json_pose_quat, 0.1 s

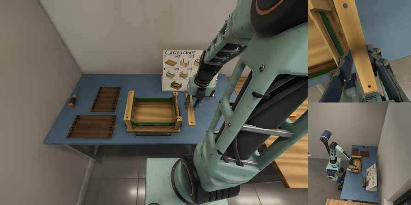R 365 -66 168, 1 0 -100, -10 -100 0, 33. Base. Head 0 53. Camera -6 135 688, 61 0 -79, 0 -100 0
{"arm": {"position": [0.365, -0.066, 0.168], "rotation": [0.001, 0.999, -0.049, 0.003], "gripper": 0.033}, "base": [0.000, 0.000, 0.000], "head": [0.001, 0.918]}

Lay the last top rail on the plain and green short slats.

{"arm": {"position": [0.371, -0.036, 0.181], "rotation": [-0.003, 1.000, -0.004, 0.000], "gripper": 0.000}}
